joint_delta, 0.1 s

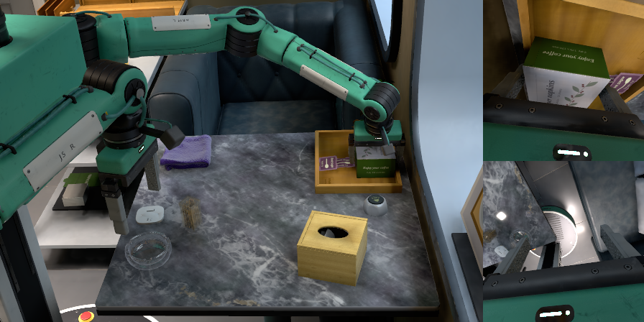R joints 104 54 -81 124 108 -102 72, 448 -223 1091, 0 0 -100, 0 -100 0, 110. L joints 85 34 -110 50 84 -79 -58, 739 458 794, -8 33 -94, -98 -21 0, 105. Torso joints 598. Camera 908 -956 1683, -30 79 -53, 95 31 -8

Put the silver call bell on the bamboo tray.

L504503501505500496501500
